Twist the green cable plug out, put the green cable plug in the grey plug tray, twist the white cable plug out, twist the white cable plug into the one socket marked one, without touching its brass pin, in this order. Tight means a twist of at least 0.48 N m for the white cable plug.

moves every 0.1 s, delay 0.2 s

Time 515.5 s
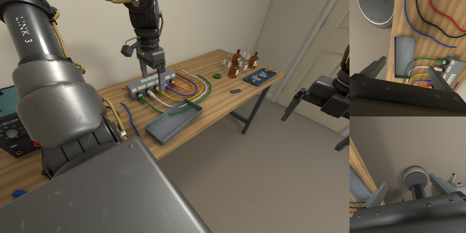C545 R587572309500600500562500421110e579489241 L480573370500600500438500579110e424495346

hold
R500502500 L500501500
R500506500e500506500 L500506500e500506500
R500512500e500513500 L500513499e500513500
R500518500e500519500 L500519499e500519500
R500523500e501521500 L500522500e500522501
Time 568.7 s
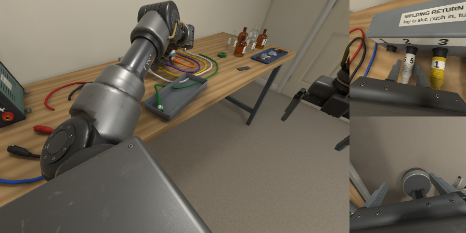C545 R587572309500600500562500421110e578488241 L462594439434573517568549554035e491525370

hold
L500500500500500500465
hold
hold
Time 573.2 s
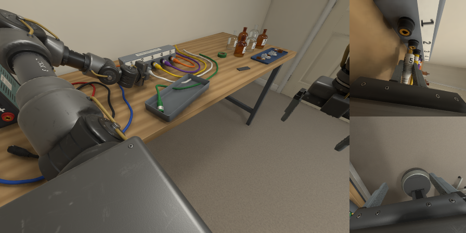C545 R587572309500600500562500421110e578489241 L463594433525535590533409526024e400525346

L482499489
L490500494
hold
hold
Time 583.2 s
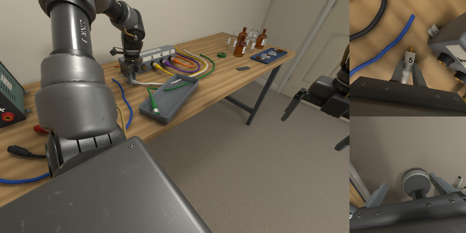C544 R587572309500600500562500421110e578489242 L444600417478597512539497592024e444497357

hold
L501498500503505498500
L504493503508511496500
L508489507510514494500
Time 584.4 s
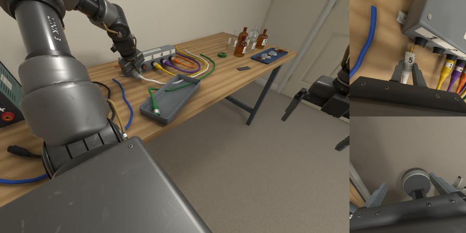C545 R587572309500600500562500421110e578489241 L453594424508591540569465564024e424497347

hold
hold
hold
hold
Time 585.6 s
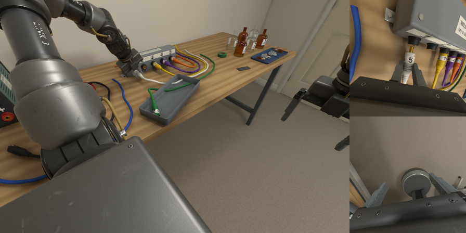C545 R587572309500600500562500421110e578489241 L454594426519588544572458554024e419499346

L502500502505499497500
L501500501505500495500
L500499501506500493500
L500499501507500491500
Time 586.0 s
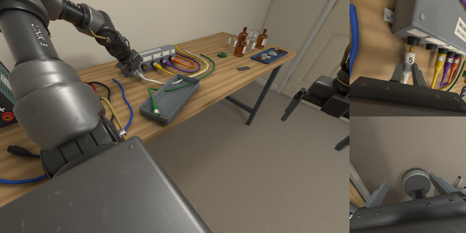C545 R587572309500600500562500421110e578489241 L454595426522585549570452553024e416501345

L500498501509500489500
L501498500510501487500
L500498500510501486500
L500499500510500487500
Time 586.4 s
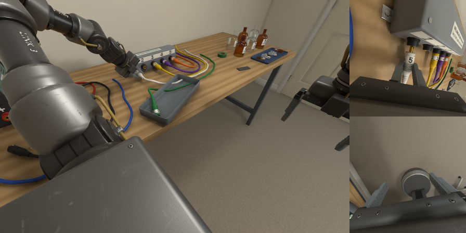C545 R587572309500600500562500421110e578489241 L454594427534574559562436545024e406507341

L500499501510500488500
L500498501509500489500
L500498501506501491500
L500499500503500495500
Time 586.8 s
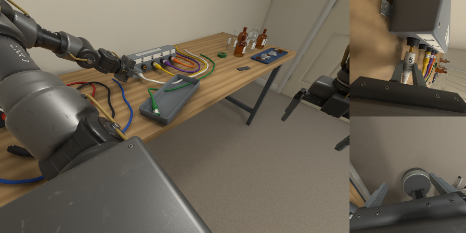C544 R587572309500600500562500421110e578489241 L454594427545557568549420535024e397515337

L500499500501500498500
hold
hold
L500500500
hold
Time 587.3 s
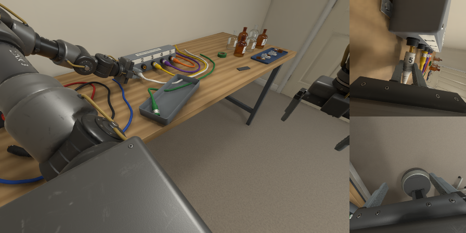C544 R587572309500600500562500421110e578489241 L454594427548553570545417533024e396516337

hold
L500500500500501500500
hold
L500500501499502499500
hold
L499499501500501499500
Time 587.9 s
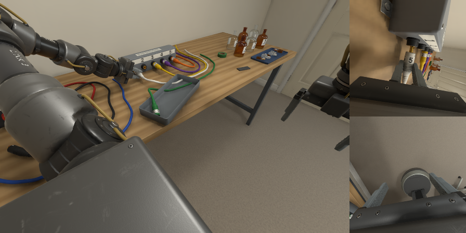C544 R587572309500600500562500421110e578489241 L454594427549554569546417532024e396517337

L499499501501500499500
hold
hold
L500499500500501499500
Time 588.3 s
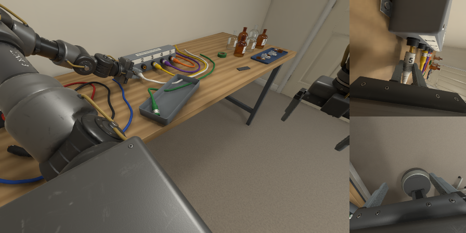C544 R587572309500600500562500421110e578489241 L454594427549553569545417532024e396517337

L500499499
L501499499500503498500
L501499499499504498500
hold
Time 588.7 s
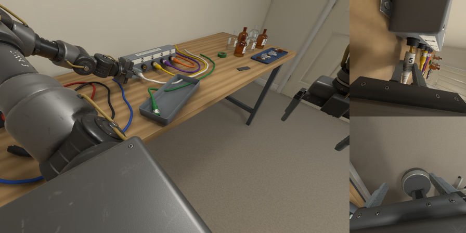C545 R587572309500600500562500421110e578489241 L454594427551553568545416531024e395517337

L500499499
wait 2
L500500499
hold
L500499500
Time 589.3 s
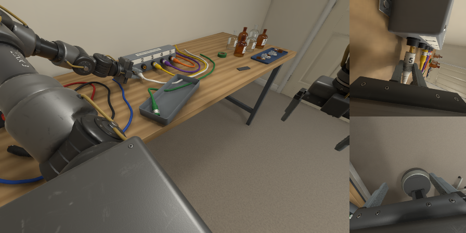C545 R587572309500600500562500421110e578489241 L454594427553553566545416531024e395518337

L499499501
L499499500501500499500
L498499500
hold
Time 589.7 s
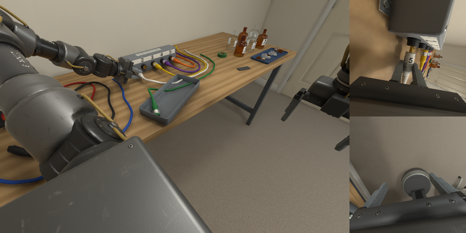C544 R587572309500600500562500421110e578489241 L454594427553553566544416531024e395518337

L497498500499501501500
hold
L497498501500500500500
hold
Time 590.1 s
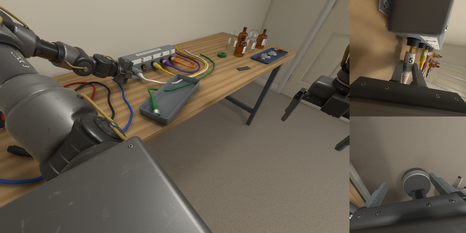C545 R587572309500600500562500421110e578489241 L454594427553553566545416531024e395518337

hold
L499499499
L501499498
L499498497
L497497496
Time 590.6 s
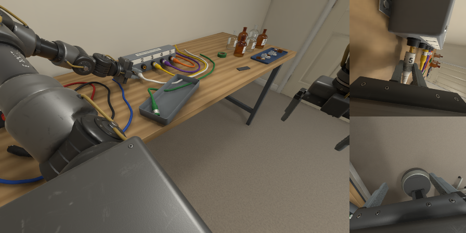C545 R587572309500600500562500421110e578489241 L454594427553553566545416531024e395518337

L497497497
L499498499
L499499500501500499500
L499499500
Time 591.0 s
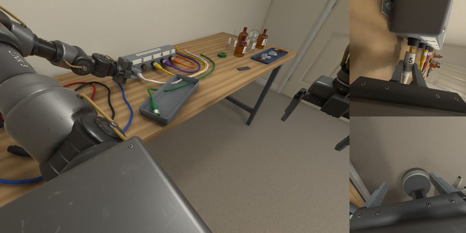C545 R587572309500600500562500421110e578489241 L454594426553553566545416531024e395517336

L499498499500501499500
L499498499499501500500
hold
L499499499501500499500
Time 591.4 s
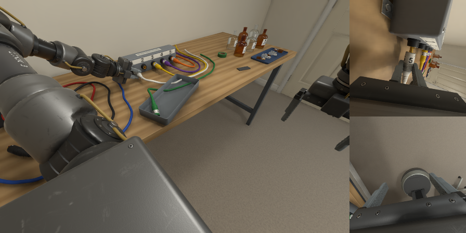C545 R587572309500600500562500421110e578489241 L453593427553552567544416531024e395517336

L499499500
L498499500500501500500
L498499500499501500500
hold
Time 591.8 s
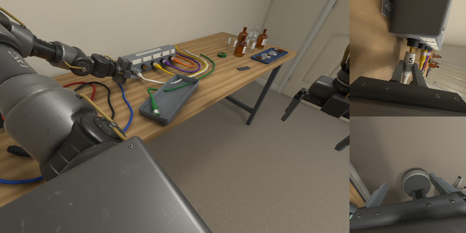C545 R587572309500600500562500421110e578489241 L453593427553552567544416531024e395517336

hold
L499499501500500501500
L499500501499500501500
L499499500499500502500
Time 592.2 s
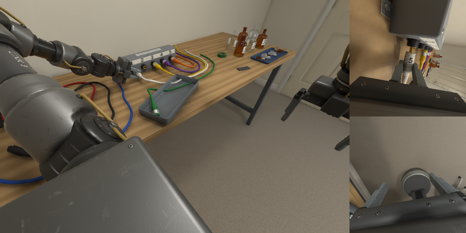C545 R587572309500600500562500421110e578489241 L453594427553553566545416531024e395517336

L500499499498501502500
L500499499498501502500
L499499499498501502500
hold
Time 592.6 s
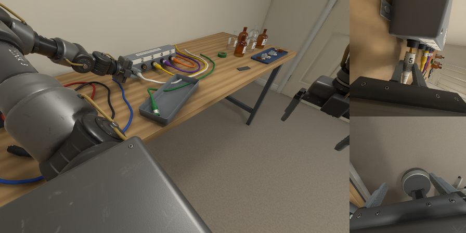C545 R587572309500600500562500421110e578489241 L453594427551556565548419533024e396516337

L499499499499500501500
L499499500500500500500
L499499500501500498500
hold
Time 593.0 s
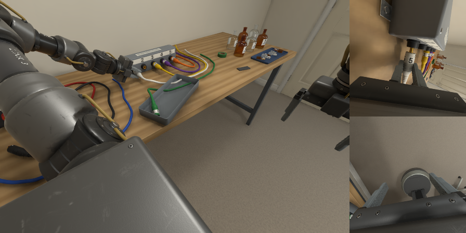C545 R587572309500600500562500421110e578489241 L453594427550557564548419534024e396515337

hold
L499499499
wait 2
L499499500501501499500
L498499501
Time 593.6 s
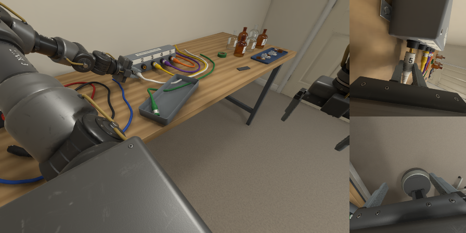C545 R587572309500600500562500421110e578489241 L453594427551556565547419533024e396516337

L498499502
L497499502499500500500
L497499502
L497499502
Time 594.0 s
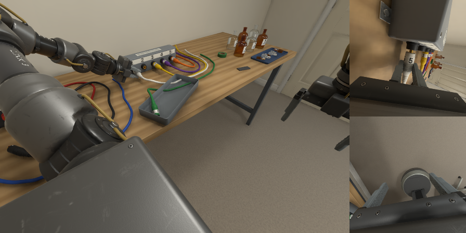C545 R587572309500600500562500421110e578489241 L452594428552556565547418533024e396516337

L496499503
L496499504
hold
hold
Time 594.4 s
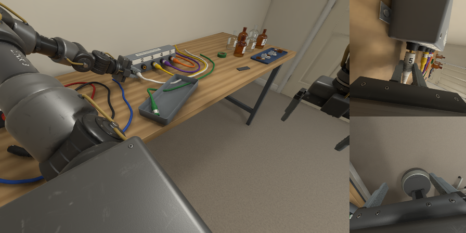C544 R587572309500600500562500421110e578489242 L452594429552556564547418533024e396517337

L497499503502500499500
L499499501503500497500
L499499502503500497500
hold
L498499502500500500500
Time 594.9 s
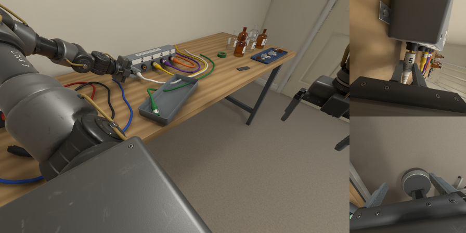C545 R587572309500600500562500421110e578489241 L452594429554554565545417531024e395518337

L497499503499500502500
L497499503500500501500
L497499503501500499500
L496499504
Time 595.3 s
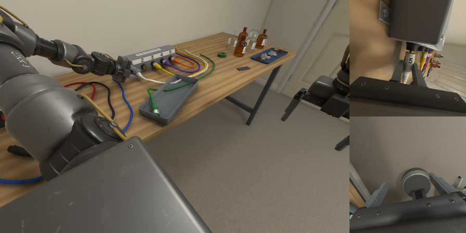C544 R587572309500600500562500421110e578489241 L452594429553555564546417532024e395518337

L496499504501499501500
hold
hold
hold
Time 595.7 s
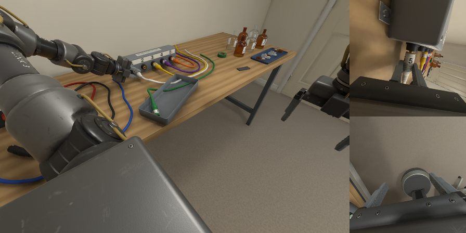C544 R587572309500600500562500421110e578489242 L452594429554555564546417532024e395518338

L498499503502498500500
L499499502502497500500
L499500502502497501500
L499500503502497502500
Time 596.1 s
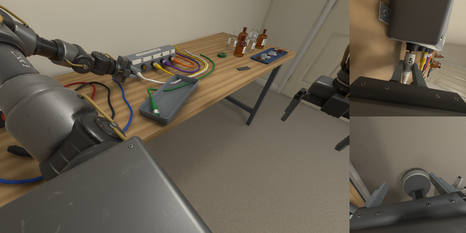C544 R587572309500600500562500421110e578489241 L452594429553554565545417532024e395518337

L498500503502497501500
L498500504
L497500504501499500500
L497500505
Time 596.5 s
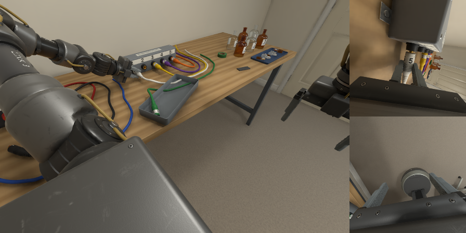C544 R587572309500600500562500421110e578489242 L452594429551554567545417532024e395518338

L497500505501499501500
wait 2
L497500504502500499500
L497499504502502497500
L496499504502502496500
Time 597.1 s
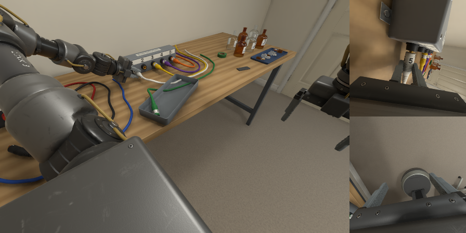C544 R587572309500600500562500421110e578489242 L452594429551554567545417533024e395518338

L496499504502501497500
L497499502500501500500
L497500502498501503500
L497500503500500502500
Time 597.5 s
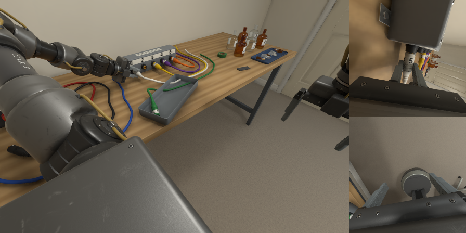C544 R587572309500600500562500421110e578489241 L452593430555551566542414530024e395519337

L497500503503498499500
L498500503503498500500
L498501503501499502500
L498501503500500503500
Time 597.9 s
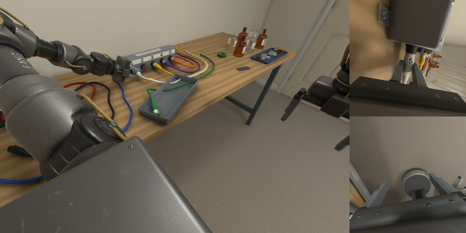C544 R587572309500600500562500421110e578489242 L452593430555551566542415531024e394519337

hold
hold
hold
L498500502499500504500
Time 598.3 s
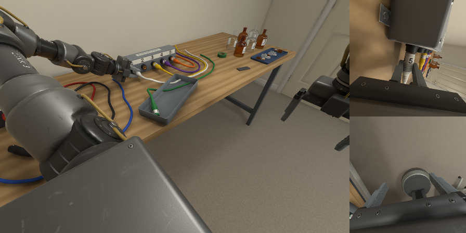C544 R587572309500600500562500421110e578489242 L452593430554553565544416532024e395519338

L498500502496500507500
L498500501495500508500
L499500501494500508500
L499500501492500511500e519481508
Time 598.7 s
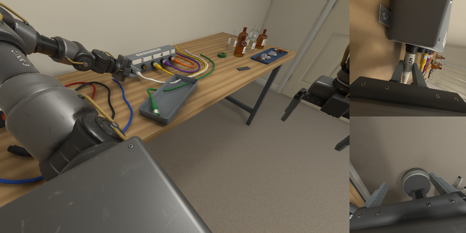C544 R587572309500600500562500421110e578489241 L452594430550560563549421536024e398515338

L499500500489500514500
L499500500488500516500
L499500500489500516500
L499500500489501516500
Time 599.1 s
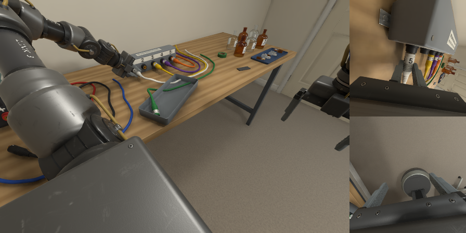C544 R587572309500600500562500421110e578489241 L451594430538576553562437547024e408506343

L499500499489501516500
L499500499488501516500
L499500499488501516500
L499500499488501516500
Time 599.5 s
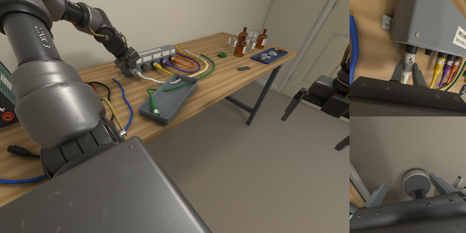C545 R587572309500600500562500421110e578489241 L451594429519591537574462556024e424500350

L499499499489501516500
L499499499489501515500
L499499499488501516500
L499499499488501516500
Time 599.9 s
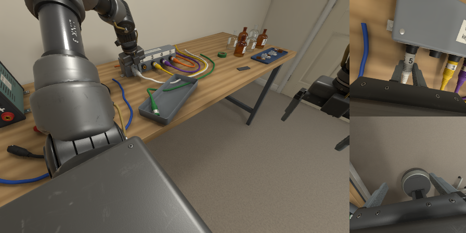C545 R587572309500600500562500421110e578489241 L451594429496598519579491561024e445498357

L499499499488501516500
L499499498488501515500
L499499498488501516500
L499499498488501516500
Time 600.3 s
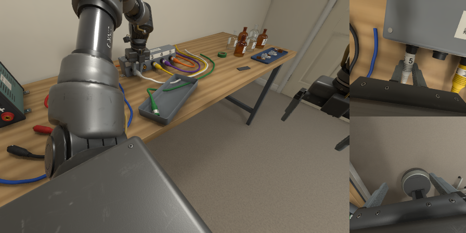C545 R587572309500600500562500421110e578489241 L450594429473596501578521559024e468504364

L499499498488501515516
L499500498493501509500e522528509
hold
L498499499
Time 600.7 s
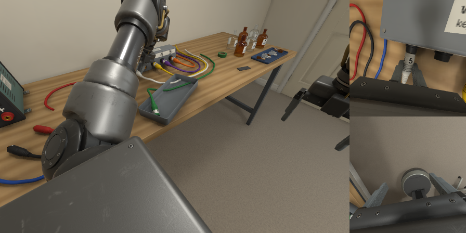C545 R587572309500600500562500421110e578489241 L450594428452587485570548553030e485518368

L499499500500502499510
L500500501501507497500
L500501501503513495510
L500501499504517493500
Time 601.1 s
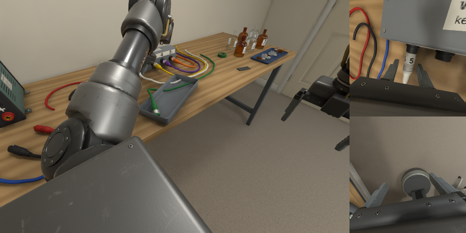C545 R587572309500600500562500421110e578489241 L450594428452587486572547551050e483516368

L500500499504518493510e466475492
L501501500504517493500
L500502501503517493500e458486494
L500501501503517492500
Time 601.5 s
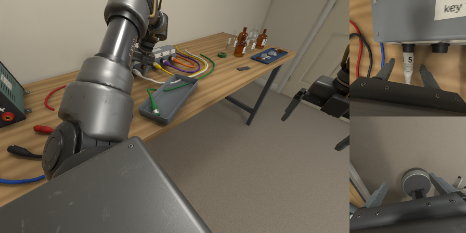C544 R587572309500600500562500421110e578489242 L450594429460591502586537534070e471505365

L500500500503517492500
L500501500504517493500e465491490
L501501500504517493500
L501501500504517493500
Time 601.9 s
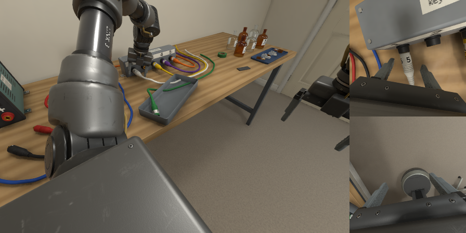C544 R587572309500600500562500421110e578489241 L450595429472595515596526512070e454500361

L501501500503517493500
L501501500503517493500
L501501500503516493500
L501501500503510495500
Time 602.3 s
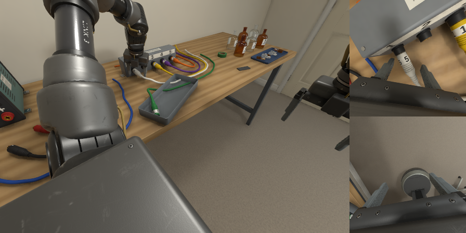C544 R587572309500600500562500421110e578489241 L451596429487596525598516489070e441499357

L500500500501504498500
hold
hold
L500500500
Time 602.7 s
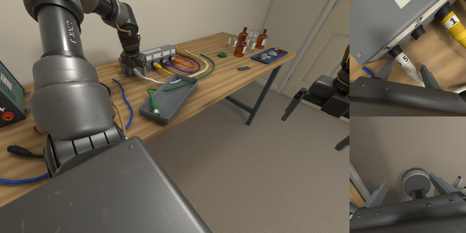C545 R587572309500600500562500421110e578489241 L451596429496596529597511477070e436499355

hold
hold
L501500501
hold
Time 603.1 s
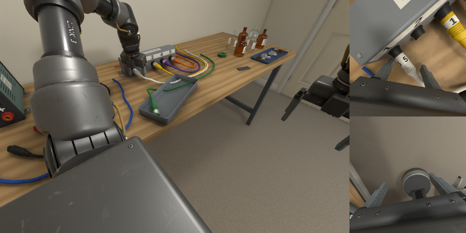C545 R587572309500600500562500421110e578489241 L451596429496596529597511477070e436499355

hold
hold
L500499499504500496496
L500499499506500493460
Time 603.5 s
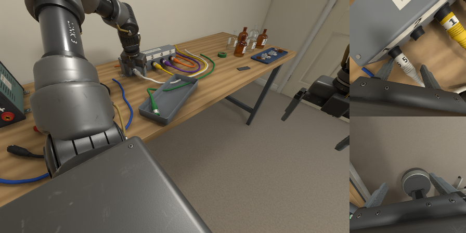C545 R587572309500600500562500421110e578489241 L451596429496596529597511477070e436499355

L500500499505500494460
L500500500502500497460
L500500500500500500460
L500499500500502501490
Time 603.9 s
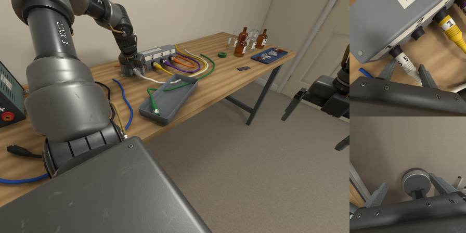C544 R587572309500600500562500421110e579489241 L451596429502594535598505479058e429500353

L500499501500503500490
L500499501500503501490
L499499501498504505490
L499499501496506510500
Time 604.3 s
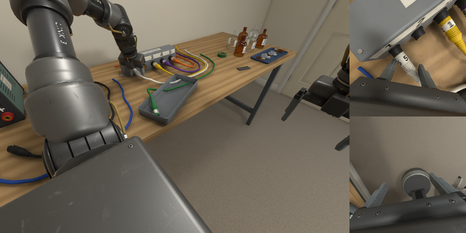C544 R587572309500600500562500421110e578489241 L451596429502594534598505480056e429500353

L499498501494507513500
L499498501493508514500
L499498501494508513500
L499497502494509512500
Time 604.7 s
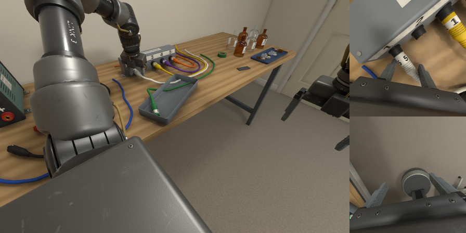C545 R587572309500600500562500421110e578489241 L450596428490596525596515479055e442499357

L500497502495510512500
L500497502495511512500
L500497503496511511500e523503505
L500497503497512510500
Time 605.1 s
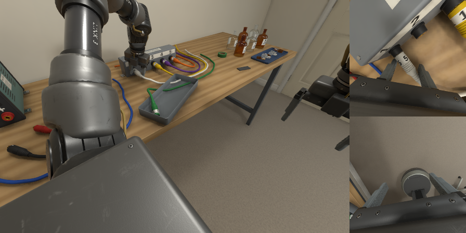C545 R587572309500600500562500421110e578488241 L450596428476596514593526476055e456500361

L500496503497512509500e516503503
L501496503497512509500e515504503
L501496504498513508500
L501497504499513507500
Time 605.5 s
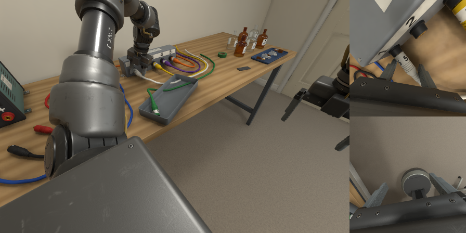C545 R587572309500600500562500421110e578489241 L450596428467594507590533474055e463504364

L502497504
hold
L502497504
hold
